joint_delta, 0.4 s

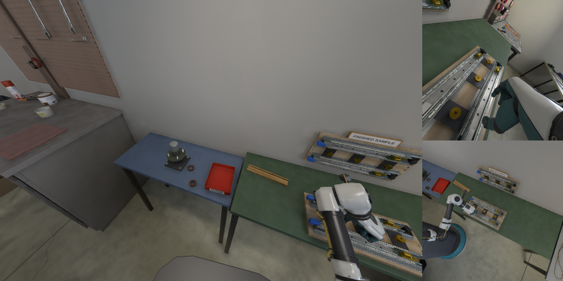R joints 11 25 97 -14 -111 90, 380 -475 91, 0 0 -100, -18 -98 0, 32, tips 15 15 124, 15 79 126, 6 44 74, -10 40 66, -21 39 59. Torso joints 445. Base. Camera 75 12 698, 75 16 -64, 20 -98 0

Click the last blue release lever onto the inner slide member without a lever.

R539335499322477454500t500501500i500499500m500500500r500500500l500500500 B500500500
